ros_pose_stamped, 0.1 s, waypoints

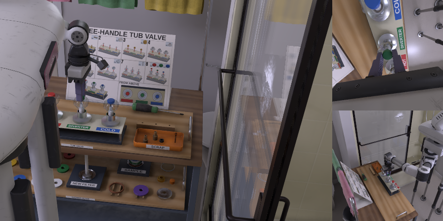R 586 -195 1004, 0 0 -100, -98 17 0, 23. Base. Camera -644 -339 1700, 85 -10 -52, -8 -99 7
pose: {position: {x: 0.5860, y: -0.1947, z: 1.0039}, orientation: {x: -0.643, y: 0.766, z: 0.002, w: 0.000}}
gripper: {position: 0.0231}
base: {forward: 0.0000, left: 0.0000, turn_left: 0.000}

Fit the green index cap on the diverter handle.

pose: {position: {x: 0.5858, y: -0.1945, z: 1.0039}, orientation: {x: -0.645, y: 0.764, z: 0.003, w: -0.002}}
gripper: {position: 0.0331}
base: {forward: 0.0006, left: -0.0009, turn_left: 0.000}
